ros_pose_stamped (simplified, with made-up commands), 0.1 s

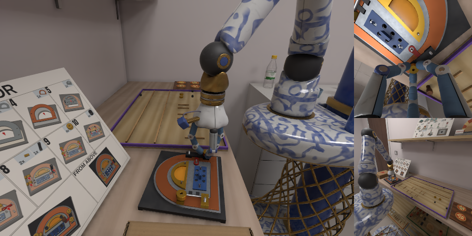R 390 233 43, 1 0 -100, 15 -99 0, 16, tips 0 -14 144, 14 8 145, -15 9 146. Base. Camera 451 669 348, 5 -90 -42, -100 -6 1
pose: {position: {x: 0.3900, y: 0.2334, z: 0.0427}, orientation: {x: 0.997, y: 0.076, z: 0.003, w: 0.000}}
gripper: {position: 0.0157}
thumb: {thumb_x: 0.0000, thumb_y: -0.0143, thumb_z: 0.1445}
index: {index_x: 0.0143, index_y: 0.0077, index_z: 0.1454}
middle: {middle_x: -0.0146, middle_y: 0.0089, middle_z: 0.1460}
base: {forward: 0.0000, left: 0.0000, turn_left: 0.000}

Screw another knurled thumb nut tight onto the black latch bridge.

pose: {position: {x: 0.3894, y: 0.2329, z: 0.0431}, orientation: {x: 0.997, y: 0.072, z: 0.003, w: 0.000}}
gripper: {position: 0.0174}
thumb: {thumb_x: 0.0000, thumb_y: -0.0146, thumb_z: 0.1442}
index: {index_x: 0.0144, index_y: 0.0087, index_z: 0.1452}
middle: {middle_x: -0.0162, middle_y: 0.0095, middle_z: 0.1461}
base: {forward: 0.0000, left: 0.0001, turn_left: 0.000}
